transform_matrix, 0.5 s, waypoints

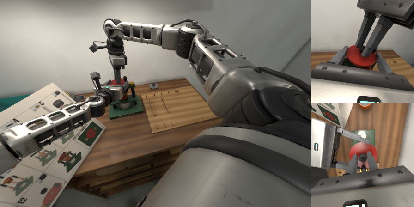R 569 -247 218, 6 19 -98, 95 -31 0, 28. L 564 -244 199, 64 -75 -17, -76 -65 0, 81. Base. Head -44 44. Camera 99 -57 500, 52 -50 -69, -70 -72 0
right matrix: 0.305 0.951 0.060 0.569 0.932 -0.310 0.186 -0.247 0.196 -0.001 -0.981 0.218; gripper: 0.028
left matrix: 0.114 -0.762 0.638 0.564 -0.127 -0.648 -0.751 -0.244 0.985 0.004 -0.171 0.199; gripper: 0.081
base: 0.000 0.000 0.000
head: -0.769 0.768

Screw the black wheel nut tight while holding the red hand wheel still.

right matrix: 0.310 0.951 0.003 0.569 0.951 -0.310 0.016 -0.249 0.016 -0.002 -1.000 0.217
left matrix: 0.113 -0.762 0.638 0.564 -0.127 -0.648 -0.751 -0.244 0.985 0.004 -0.170 0.199; gripper: 0.060
